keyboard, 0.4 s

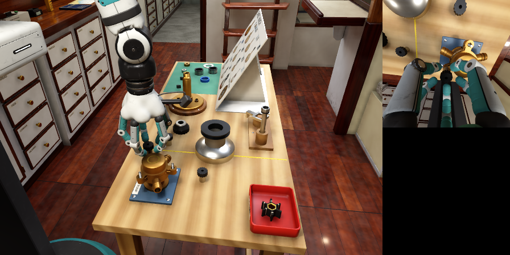R -117 429 569, 0 100 0, -81 0 -59, 42, tips 0 -29 146, 27 -10 146, 18 23 146, -16 24 146, -28 -8 146. Base. Camera 529, -1 56 83, 100 2 0

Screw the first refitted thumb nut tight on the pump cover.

> r4 x1 thumb 0 1 -1 index -3 2 0 middle -1 -1 -1 ring 1 -2 -1 little 3 0 -1
